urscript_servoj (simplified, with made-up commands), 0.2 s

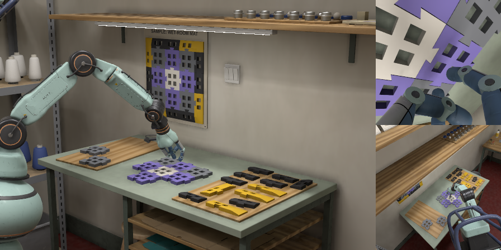R joints 31 33 90 38 30 -55, 557 -287 62, 44 -1 -90, 89 -8 44, 31, tips 0 28 103, 19 10 147, -18 10 147. Torso joints 195. Base. Camera -1074 -1887 749, 71 66 -23, 68 -73 0
servoj([0.5460, 0.5801, 1.5669, 0.6551, 0.5175, -0.9649])
rq_move(200)
set_thumb([0.000, 0.028, 0.103])
set_index([0.019, 0.010, 0.147])
set_middle([-0.018, 0.010, 0.147])
set_torso([0.195])
set_base([0.000, 0.000, 0.0000])

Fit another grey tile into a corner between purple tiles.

servoj([0.4721, 0.5107, 1.6541, 0.5936, 0.4942, -0.8774])
set_thumb([0.000, 0.028, 0.102])
